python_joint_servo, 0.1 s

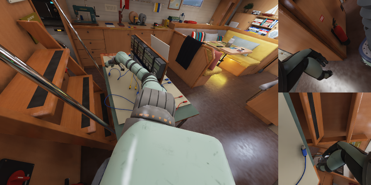R joints 8 64 21 64 92 -53 -69, 462 -728 923, 34 -59 -73, 87 50 0, 13, tips 13 21 105, 13 57 105, 5 36 62. L joints -26 31 -23 74 5 4 17, 134 340 510, 0 -1 -100, -98 17 0, 22, tips 12 -22 104, 18 -57 105, 4 -57 105. Torso joints 253. Base. Head -75 44. Camera 70 -80 1381, 10 -69 -72, -96 -26 11
right.servo_j([0.141, 1.124, 0.361, 1.110, 1.607, -0.924, -1.203])
right.gripper.move(0.013)
right.move_thumb(0.013, 0.021, 0.105)
right.move_index(0.013, 0.057, 0.105)
right.move_middle(0.005, 0.036, 0.062)
left.servo_j([-0.453, 0.540, -0.405, 1.296, 0.085, 0.074, 0.294])
left.gripper.move(0.022)
left.move_thumb(0.012, -0.022, 0.104)
left.move_index(0.018, -0.057, 0.105)
left.move_middle(0.004, -0.057, 0.105)
torso.move(0.253)
base.move(0.000, 0.000, 0.000)
head.move(-1.310, 0.776)

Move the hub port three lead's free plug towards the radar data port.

right.servo_j([0.154, 1.108, 0.348, 1.094, 1.588, -0.906, -1.209])
right.gripper.move(0.015)
right.move_thumb(0.013, 0.019, 0.105)
right.move_index(0.013, 0.059, 0.106)
right.move_middle(0.005, 0.036, 0.063)
left.gripper.move(0.023)
left.move_index(0.018, -0.058, 0.105)
